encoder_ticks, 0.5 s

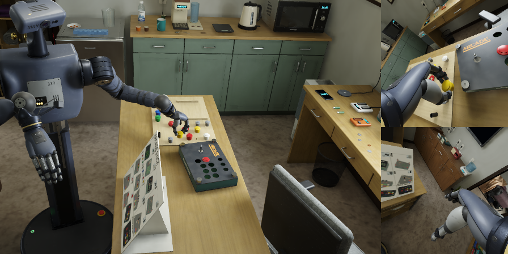R joints 85 29 -70 116 59 -94 65, 500 -34 352, 0 0 -100, 97 26 0, 96, tips 15 -12 123, 21 106 124, 4 106 125, -13 107 122, -28 104 102. L joints -46 20 54 128 11 -94 73, 126 590 109, -1 0 -100, 21 -98 0, 28, tips 15 -25 124, 23 -68 125, 6 -67 125, -10 -41 57, -22 -41 52. Torso joints 769. Base. Camera 1470 -32 1130, -74 38 -55, 41 91 7
3020,2381,1249,3372,2720,984,2792,96,15,-12,123,21,106,124,4,106,125,-13,107,122,-28,104,102,1528,2273,2660,3510,2174,973,2880,28,15,-25,124,23,-68,125,6,-67,125,-10,-41,57,-22,-41,52,769,0,0,2048

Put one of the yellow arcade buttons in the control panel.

3021,2380,1249,3372,2721,983,2792,96,15,-12,123,21,106,124,4,106,125,-13,107,122,-28,104,102,1646,2452,2561,3363,2226,1048,2791,13,16,-41,120,22,-60,123,6,-60,123,-10,-42,56,-22,-41,51,768,0,0,2048
